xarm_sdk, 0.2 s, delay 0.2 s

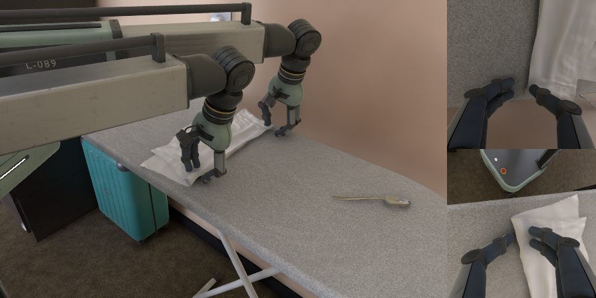R 431 341 902, -28 6 -96, -81 52 27, 24, tips 0 -21 146, 12 19 146, -12 20 147. L 567 567 904, -17 18 -97, -87 44 23, 23, tips 0 21 146, 12 -19 147, -12 -19 146. Camera 610 -202 1338, -19 81 -56, 97 23 0
right.set_servo_cartesian([431.4, 341.1, 902.5, 164.3, -5.8, -121.3])
right.set_gripper_position(161)
right.move_thumb(0.0, -21.2, 145.6)
right.move_index(11.5, 19.4, 146.3)
right.move_middle(-11.5, 20.2, 146.8)
left.set_servo_cartesian([567.2, 567.4, 904.3, 166.7, 4.6, -117.9])
left.set_gripper_position(156)
left.move_thumb(0.0, 21.1, 145.6)
left.move_index(11.5, -18.9, 146.6)
left.move_middle(-11.5, -19.5, 146.4)

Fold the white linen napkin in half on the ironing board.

right.set_servo_cartesian([461.5, 327.6, 904.6, 164.4, -5.8, -121.3])
right.set_gripper_position(170)
right.move_thumb(0.0, -21.4, 145.5)
right.move_index(11.5, 20.2, 146.5)
right.move_middle(-11.5, 21.1, 147.1)
left.set_servo_cartesian([596.9, 553.2, 906.8, 166.8, 4.6, -117.9])
left.set_gripper_position(173)
left.move_thumb(0.0, 21.1, 145.3)
left.move_index(11.5, -20.8, 146.8)
left.move_middle(-11.5, -19.8, 146.5)
